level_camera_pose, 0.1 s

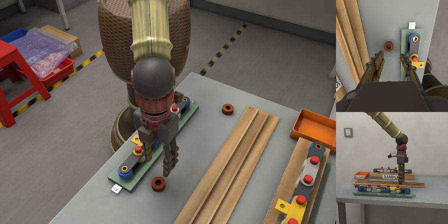R -33 618 427, 0 100 1, -84 -1 54, 53. Base. Camera 1481, -1 72 70, 100 1 0
R492655357500600501416499554053 B500500500

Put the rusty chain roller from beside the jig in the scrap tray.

R491661351500600500416500554052
